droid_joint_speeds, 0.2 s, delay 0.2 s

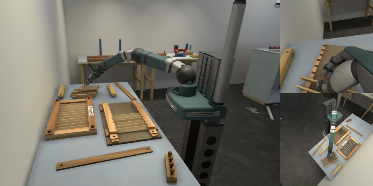R joints 42 73 45 18 77, 701 -531 90, 73 13 -67, -12 -94 -31, 13, tips 16 33 124, 21 60 126, 4 61 126. Torso joints 681. Base. Camera 473 989 617, -14 -92 -37, -99 13 5

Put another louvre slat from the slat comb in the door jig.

[0.02, 0.12, -0.06, -0.06, -0.01, 0.85, 0.000, 0.000, 0.000, 0.000, 0.000, 0.000, 0.000, 0.000, 0.000, 0.000, 0.000, 0.000, 0.00]
